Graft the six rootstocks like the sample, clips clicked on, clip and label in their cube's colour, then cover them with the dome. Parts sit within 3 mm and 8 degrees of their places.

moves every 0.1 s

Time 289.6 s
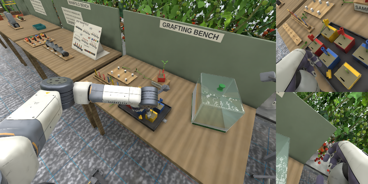C546 R622584325527592529562460567019t516523606i517571607m506544574r490540566l479539559e639573227 L508645353518598495555486418045t515495626i516414621m506456574r490459566l478461560e431584327 E515545

L489530509515485500500t500495493i501510489e506518495
L495526505508492500500t501489485i500503494e506514496
L499516501503497500500t500489484i500503499
Lt500491488i500503500
Lt499502502
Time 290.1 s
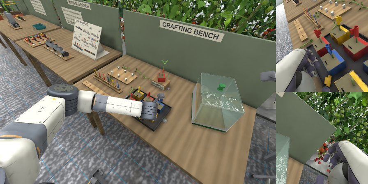C546 R622584325527592529562460567019t516523606i517571607m506544574r490540566l479539559e638573227 L504656357517597516569500428028t516483608i516425608m506456574r490459566l478461560e433590325 E515545

Lt500499501i501505498m500500497r500500497l501499498
Lt500499498i500501500m500501500r500501500l501500500
Lt500494495i500502499m500500499r500500499l500500499
Lt500495497i500502500m500500497r500500497l500500497
L500501500t501498499i500498500m500500501r500500501l500500501
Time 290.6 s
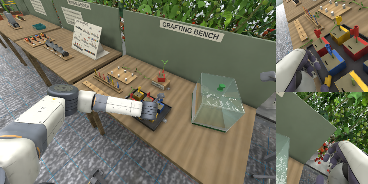C546 R622584325527592529562460567019t516523606i517571607m506544574r490540566l479539559e639573227 L504656357517597516569500428023t516480607i517429607m506456573r490460565l479461559e433590325 E515545

L500506501500501500500
L500513501r500500502l500500502
L499519501500501500500r500500501
L500522500500501500500
L500520500
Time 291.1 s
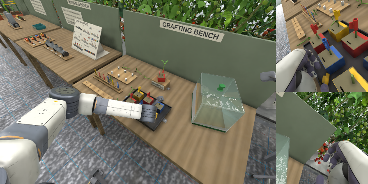C546 R622584325527592529562460567019t516523606i517571607m506544574r490540566l479539559e639573227 L503662357517597516568500427023t517479606i517427607m506457574r490460566l478461559e433593324 E515545

L500517499
L500513499e503503499
L500509500
L500505500
L499503500
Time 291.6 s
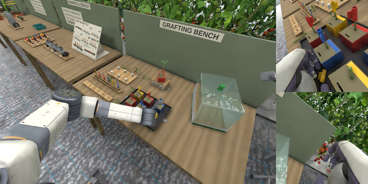C546 R622584325527592529562460567019t516523606i517571607m506544574r490540566l479539559e639573227 L504668357518597516568500427023t517479606i517427607m506457574r490460566l478461559e435595323 E515545

Lt499500500
hold
Lt498500501
Lt499495500i500504500
Li500504501
Li500504501
Lt499497500i500505500
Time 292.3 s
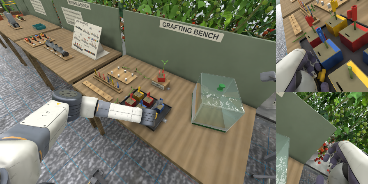C546 R622584325527592529563460567019t516523606i517571607m506544574r490540566l479539559e638573227 L504668357518597516568499427017t518476606i517431608m506457574r490460566l478461559e435595323 E515545

Li501505500
Lt499501500i501505500
L499501500t498503500i500505500
Li500505500
Lt498499500i500501500
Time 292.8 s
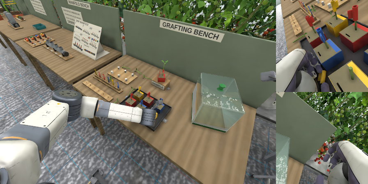C546 R622584325527592529562460567019t516523606i517571607m506544574r490540566l479539559e639573227 L503668358518597516568500427015t518478607i518438608m506457574r490460566l478461559e435595323 E515545

Lt499496499i501501499m500500499r500500499l501500499
Lt499494498i501502498m500500497r500500497l501500497
hold
Li500504498m500500497r500500497
L499500500t498498500m500500497r500500497l501500498
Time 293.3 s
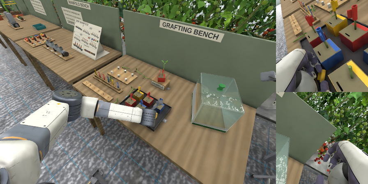C546 R622584325527592529562460567019t516523606i517571607m506544574r490540566l479539559e638573227 L504668357518597516568500427012t519473606i518437608m506457571r490460563l479461556e435595323 E515545

L499498500m500500497l501499498
L499497500m500500497r500500497l500499498
L500495500
L500492500t499498498m500500497r500499498l500499498
L500489500t500497498i501505499
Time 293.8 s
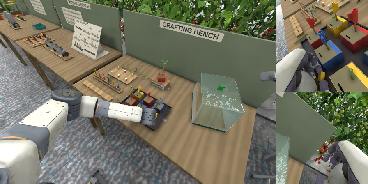C546 R622584325527592529562460567019t516523606i517571607m506544574r490540566l479539559e638573227 L503666357517597516568500427009t518472606i518440606m507457566r490460559l479459553e434594323 E515545

L500486500m500499498r500499499
L500484500t500499500i500501501m500499500r500498499
L500485500t499499501i500501501m500500501r500499500l500500501
L501489500i500501500m500500502r500500501
Lt499496501i500504501m500501509r500502508l500502507
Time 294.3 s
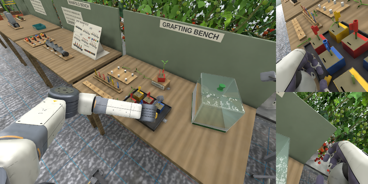C546 R622584325527592529562460567019t516523606i517571607m506544574r490540566l479539559e639573227 L503660357518597516568500427005t517470606i519443607m507456567r490459559l478459554e433592324 E515545

Lt500495500i500504501
Lt500495500i500504501
Lt500496500i500504500
Lt500497500
Lt500504500i499491499
